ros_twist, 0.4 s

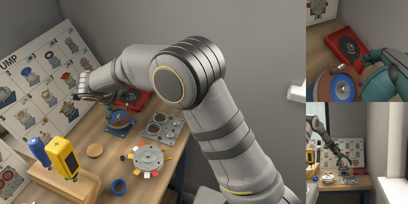R 500 -237 79, -2 0 -100, 8 -100 0, 81, tips 13 -18 99, 18 97 100, 3 98 101. Base. Camera 143 204 638, 33 -64 -69, -90 -43 -3

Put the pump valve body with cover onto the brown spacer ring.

twist: {linear: {x: 0.000, y: 0.001, z: 0.064}, angular: {x: 0.00, y: 0.00, z: 0.00}}
gripper: {position: 0.081}
thumb: {thumb_x: 0.000, thumb_y: 0.000, thumb_z: 0.000}
index: {index_x: 0.000, index_y: 0.000, index_z: 0.000}
middle: {middle_x: 0.000, middle_y: 0.000, middle_z: 0.000}
cmd_vel: {linear: {x: 0.000, y: 0.000}, angular: {z: 0.000}}
